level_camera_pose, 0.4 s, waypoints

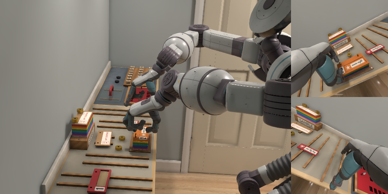R 8 632 1605, 0 99 -14, -100 1 5, 84, tips 21 -14 152, 21 128 153, 8 55 93. L 10 609 1253, 0 99 14, 100 0 -5, 17, tips 24 -32 133, 25 -84 135, 9 -54 91. Base. Camera 681, 2 35 94, 100 -4 0
R502658651500599486400501505084t500500500i500500500m500500500 L503652563500599514600500495017t500500500i500500500m500500500 B500500500

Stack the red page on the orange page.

Ri500502500 L503652562500599514600501495017i500501500m500500501
